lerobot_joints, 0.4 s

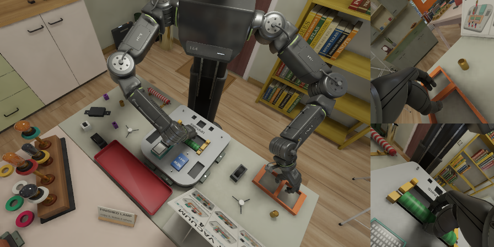R joints 75 17 -108 79 119 -70 -105, 401 -9 65, 0 1 -100, -91 41 0, 23, tips 13 21 104, 20 56 105, 5 56 105, -9 36 47, -18 35 43. L joints 42 62 -66 95 29 -78 103, 498 427 60, 0 0 -100, -48 -88 0, 32, tips 13 -17 104, 20 -61 105, 5 -61 105, -8 -34 56, -18 -33 50. Torso joints 813. Base. Camera 835 73 813, -56 -12 -82, -26 96 4
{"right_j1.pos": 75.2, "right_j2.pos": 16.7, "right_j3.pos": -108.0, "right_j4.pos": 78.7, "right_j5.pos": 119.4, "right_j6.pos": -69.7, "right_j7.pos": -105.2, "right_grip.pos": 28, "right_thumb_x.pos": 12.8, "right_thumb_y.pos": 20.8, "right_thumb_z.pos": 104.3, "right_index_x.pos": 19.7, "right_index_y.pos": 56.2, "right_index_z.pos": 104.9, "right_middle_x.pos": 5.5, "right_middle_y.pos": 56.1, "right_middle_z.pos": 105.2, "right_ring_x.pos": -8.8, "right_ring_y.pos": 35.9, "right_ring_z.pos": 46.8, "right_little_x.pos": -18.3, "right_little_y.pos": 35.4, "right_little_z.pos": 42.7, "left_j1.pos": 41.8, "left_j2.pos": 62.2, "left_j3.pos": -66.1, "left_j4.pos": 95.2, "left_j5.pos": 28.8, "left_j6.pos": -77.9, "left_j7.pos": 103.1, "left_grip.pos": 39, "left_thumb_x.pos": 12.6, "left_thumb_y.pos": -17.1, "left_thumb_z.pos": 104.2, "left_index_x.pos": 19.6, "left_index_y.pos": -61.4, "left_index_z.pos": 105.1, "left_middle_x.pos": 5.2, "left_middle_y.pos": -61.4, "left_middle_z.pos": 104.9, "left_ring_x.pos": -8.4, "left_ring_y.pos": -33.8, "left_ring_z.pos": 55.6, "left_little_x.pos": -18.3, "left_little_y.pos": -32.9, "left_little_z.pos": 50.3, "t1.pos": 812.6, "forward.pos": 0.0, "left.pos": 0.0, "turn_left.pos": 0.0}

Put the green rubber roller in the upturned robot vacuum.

{"right_j1.pos": 75.0, "right_j2.pos": 16.6, "right_j3.pos": -108.0, "right_j4.pos": 78.4, "right_j5.pos": 119.2, "right_j6.pos": -69.7, "right_j7.pos": -105.3, "right_grip.pos": 32, "right_thumb_x.pos": 12.9, "right_thumb_y.pos": 19.8, "right_thumb_z.pos": 104.3, "right_index_x.pos": 20.0, "right_index_y.pos": 58.5, "right_index_z.pos": 105.0, "right_middle_x.pos": 5.6, "right_middle_y.pos": 58.6, "right_middle_z.pos": 105.2, "right_ring_x.pos": -9.0, "right_ring_y.pos": 36.1, "right_ring_z.pos": 46.5, "right_little_x.pos": -18.0, "right_little_y.pos": 35.3, "right_little_z.pos": 42.8, "left_j1.pos": 41.8, "left_j2.pos": 62.2, "left_j3.pos": -66.1, "left_j4.pos": 95.2, "left_j5.pos": 28.8, "left_j6.pos": -77.9, "left_j7.pos": 103.0, "left_grip.pos": 39, "left_thumb_x.pos": 12.7, "left_thumb_y.pos": -16.3, "left_thumb_z.pos": 104.4, "left_index_x.pos": 19.6, "left_index_y.pos": -60.9, "left_index_z.pos": 105.3, "left_middle_x.pos": 5.2, "left_middle_y.pos": -61.5, "left_middle_z.pos": 104.9, "left_ring_x.pos": -8.4, "left_ring_y.pos": -33.8, "left_ring_z.pos": 56.2, "left_little_x.pos": -18.1, "left_little_y.pos": -32.9, "left_little_z.pos": 50.4, "t1.pos": 812.6, "forward.pos": 0.1, "left.pos": 0.1, "turn_left.pos": 0.0}
